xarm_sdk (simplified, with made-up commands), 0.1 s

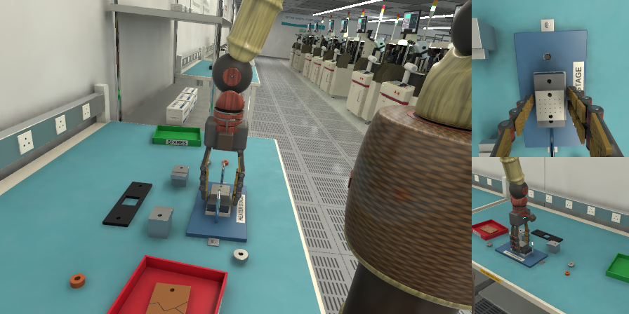R 479 178 897, 0 -1 -100, -93 -37 0, 60. Camera 228 767 1257, 33 -86 -38, -91 -39 11
arm.set_servo_cartesian([479.0, 178.4, 896.9, 180.0, -0.3, -68.1])
arm.set_gripper_position(390)

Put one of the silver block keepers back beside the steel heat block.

arm.set_servo_cartesian([478.9, 178.6, 902.1, 180.0, -0.3, -68.1])
